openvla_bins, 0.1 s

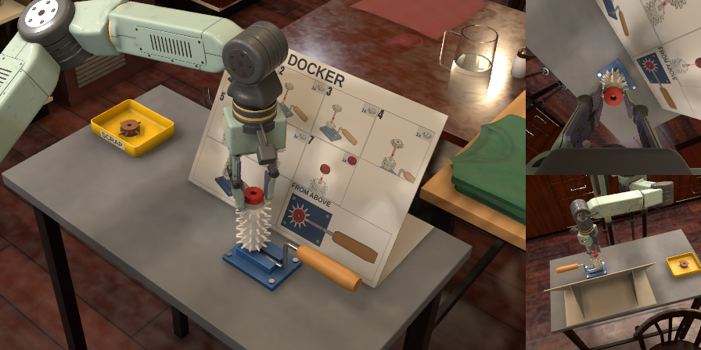R -14 24 1150, -2 77 64, 97 -14 20, 36. Camera 1723, 1 -77 -64

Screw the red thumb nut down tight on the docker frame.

128 128 128 129 95 101 76
